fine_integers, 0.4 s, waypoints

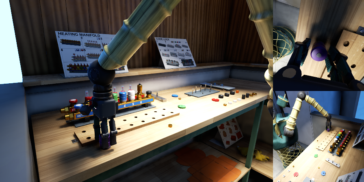R 697 -223 918, 0 0 -100, 62 -79 0, 53. Base. Camera 555 281 1218, 6 -97 -25, -100 -6 0
69660,-22255,91752,29690,10269,-45,5276,0,0,0

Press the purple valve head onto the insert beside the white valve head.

69718,-22232,91821,29693,10270,-54,102,10,1,3
